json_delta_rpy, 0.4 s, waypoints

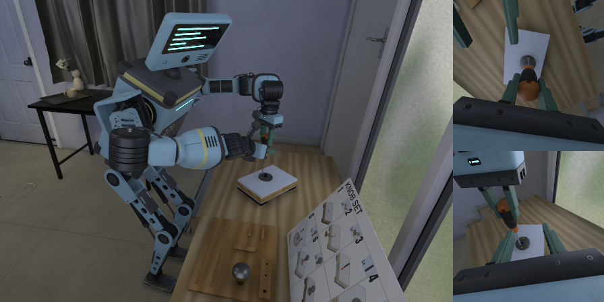R 551 -126 244, 40 83 -38, 91 -40 8, 52. L 540 -34 237, 0 0 -100, -77 64 0, 32. Base. Camera 650 -1007 692, -24 85 -47, 96 29 3

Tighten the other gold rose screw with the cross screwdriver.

{"right": {"position": {"x": -0.6, "y": 0.4, "z": -0.2}, "rotation": {"roll": -0.5, "pitch": 0.3, "yaw": 0.3}}, "left": {"position": {"x": -1.3, "y": 0.3, "z": 0.5}, "rotation": {"roll": -0.3, "pitch": -0.2, "yaw": 53.0}, "grip": 0.00}, "base": {"forward": -0.5, "left": -0.4, "turn_left": 0.0}}
